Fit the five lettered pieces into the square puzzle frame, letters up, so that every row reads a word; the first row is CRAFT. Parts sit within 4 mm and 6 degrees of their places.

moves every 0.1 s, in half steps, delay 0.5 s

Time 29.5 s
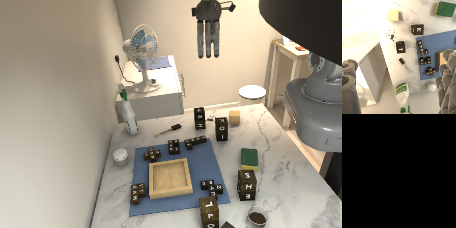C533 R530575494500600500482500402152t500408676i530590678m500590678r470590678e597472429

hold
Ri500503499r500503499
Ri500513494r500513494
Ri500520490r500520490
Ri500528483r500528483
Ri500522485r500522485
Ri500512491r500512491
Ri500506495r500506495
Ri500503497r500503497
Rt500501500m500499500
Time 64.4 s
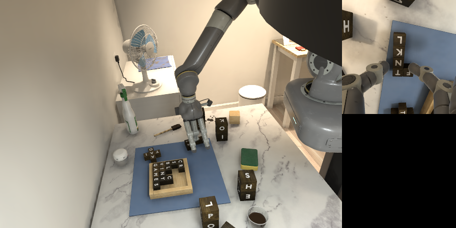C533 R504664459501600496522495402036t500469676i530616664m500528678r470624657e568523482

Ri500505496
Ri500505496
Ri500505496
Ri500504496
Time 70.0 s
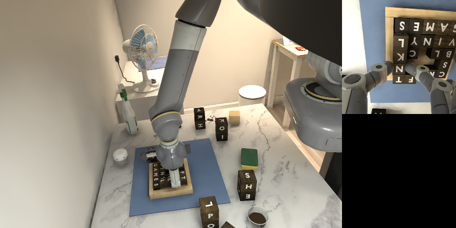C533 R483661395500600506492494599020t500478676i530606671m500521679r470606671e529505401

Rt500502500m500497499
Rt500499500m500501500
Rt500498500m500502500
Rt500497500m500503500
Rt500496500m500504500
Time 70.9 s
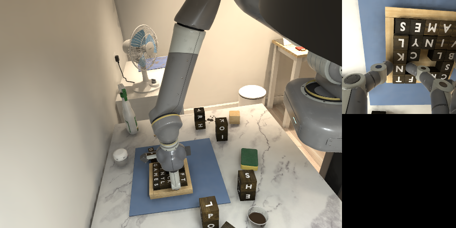C533 R483663394500600506492494599023t500476677i530606671m500523679r470606671e528506401

Ri500507494r500505495
R500492500i500504496r500503497
R500482500
R500476500i500502499r500503497
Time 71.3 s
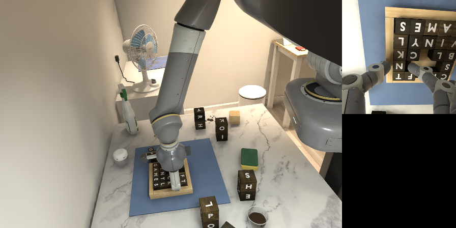C533 R483663394500600506492494599034t500471676i530612667m500528678r470613666e528506401

R502476501r500505496
R500484500
Rr500505496
R500500500r500505496
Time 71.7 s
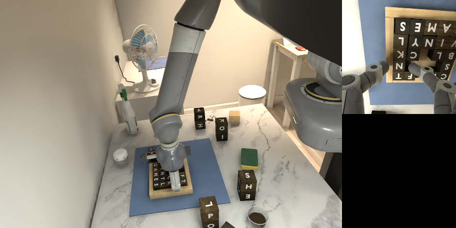C533 R483662394500600506492494599036t500469676i530623658m500529678r470618663e528506401

Rr500505496
Rt500498500m500502500
R498500504500504500500t500489500m500511500
R494500508500508500500t500481500m500519500
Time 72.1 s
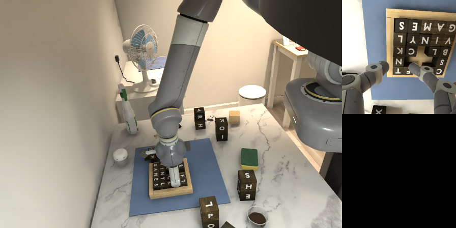C533 R483658394500600506492494599037t500469676i530625657m500529678r470619662e531502401

R485500524500520500500t500478500m500522500e495506520
R477500542497536501500t500483500e493510530
R465500563497552501500e491514531
R456498579499564502500e487518534
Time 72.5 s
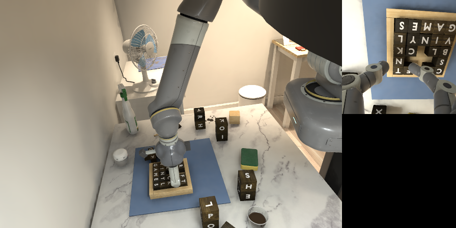C533 R483658394500600506492494599037t500469676i530625657m500529678r470623658e531502401

R452500583497572501500
R450500587497574501500
R449500589499574502500
R450500587499574502500
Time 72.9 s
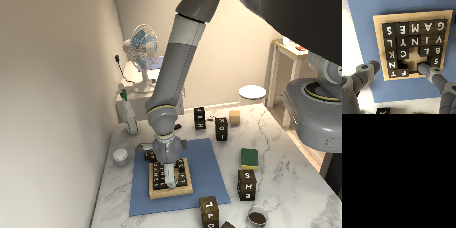C533 R480658400501600505508495599079t500449676i530625657m500550678r470625657e530504405

R454500582499570502500
R457502575501562503500
R467514558501546503500
R479526537501530503500
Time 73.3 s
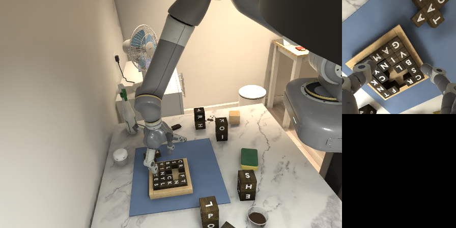C533 R470657418503600503559496581086t500444676i530625657m500553678r470625657e526509412

R489526519502516501500e489526515
R497520507500506500500e495516511
R499510502
hold
